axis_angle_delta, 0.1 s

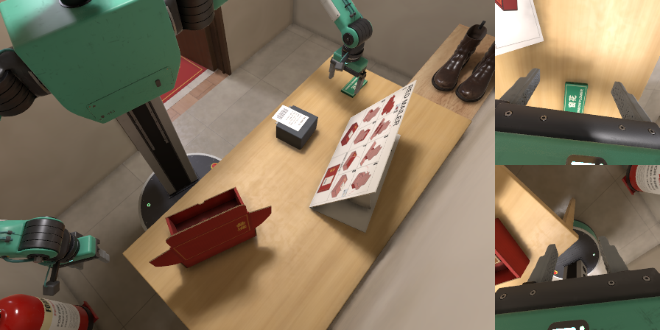R 399 -317 174, 0 0 -100, -33 -94 0, 60. L 272 686 124, 1 -1 -100, -98 -19 -1, 105. Base. Camera 828 -21 994, -46 22 -86, 54 84 -8

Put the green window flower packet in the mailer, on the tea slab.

right position: 0.0 0.0 0.0
left position: -1.4 5.2 -0.1; rotation: 0.21 0.25 0.94 1.6
base: 0.0 0.0 0.0
